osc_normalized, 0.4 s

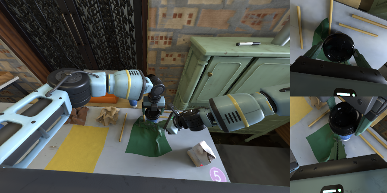R 450 -69 120, 31 57 -76, 88 -47 1, 2. L 512 -23 139, 0 1 -100, 5 -100 -1, 96. Base. Head 3 45. Camera 162 4 628, 71 4 -71, 5 -100 0

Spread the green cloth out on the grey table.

[0.000, 0.000, 0.000, 0.000, 0.000, 0.000, 0.99, 0.000, 0.003, 0.065, 0.000, 0.000, 0.000, -0.70, 0.000, 0.000, 0.000, 0.000, 0.000]
